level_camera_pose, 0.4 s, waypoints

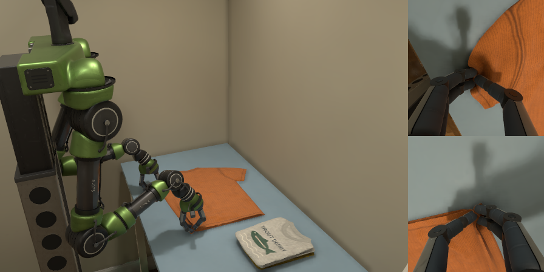R -73 878 1139, 0 100 -1, -98 -1 -19, 0, tips 0 -7 141, 12 6 143, -12 6 143. L -276 878 1436, 0 100 0, 100 0 4, 0, tips 0 6 142, 12 -8 144, -12 -9 144. Base. Camera 1693, -1 39 92, 100 3 0
R482720535500600499402499481000t500500500i500500500m500500500 L431719609500600500600500504000t500500500i500500500m500500500 B500500500

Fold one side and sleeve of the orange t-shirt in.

R483720535499600499402499481000t500518491i500486494m500485494 L432720609500600500600500504000t500481489i500515493m500516493
